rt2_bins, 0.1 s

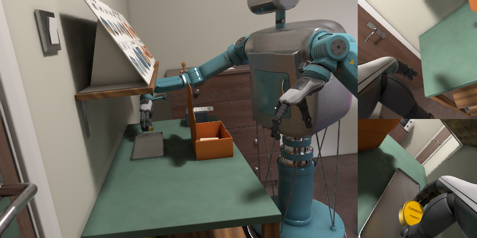R 629 -275 816, 14 23 -96, 50 82 27, 49, tips 15 13 124, 21 77 125, 4 77 125. L 419 382 942, 0 0 -100, -100 0 0, 96, tips 15 12 123, 21 -106 124, 4 -106 125. Base. Camera 959 908 1205, -37 -89 -28, -91 41 -9

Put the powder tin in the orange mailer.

0 124 128 129 130 128 130 163 128 128 128 128 128 128 128 128 128 128 128 128 128 128 128 0 128 128 128 128 128 128 128 128 128 128 128 128
